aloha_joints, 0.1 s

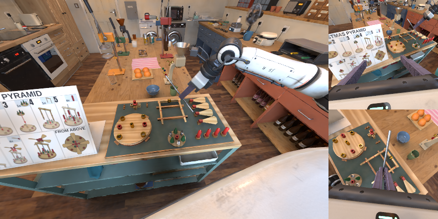R joints 75 69 -67 114 -96 72 9, 507 -261 152, 40 28 -88, 57 -82 0, 7. L joints -21 43 75 138 -70 97 -8, 306 345 261, 65 -51 -56, -54 -83 12, 128. Torso joints 388. Base. Head -21 47. Camera 145 -28 497, 64 -24 -73, -35 -94 0
[-0.367, 0.758, 1.304, 2.407, -1.219, 1.696, -0.144, 1.00, 1.302, 1.197, -1.164, 1.987, -1.681, 1.254, 0.164, 0.05, 0.388, 0.000, 0.000, 0.000, -0.360, 0.813]

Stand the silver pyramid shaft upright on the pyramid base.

[-0.367, 0.759, 1.305, 2.407, -1.219, 1.696, -0.143, 1.00, 1.239, 1.233, -1.159, 1.998, -1.560, 1.013, -0.098, 0.00, 0.387, 0.000, 0.000, 0.000, -0.360, 0.813]
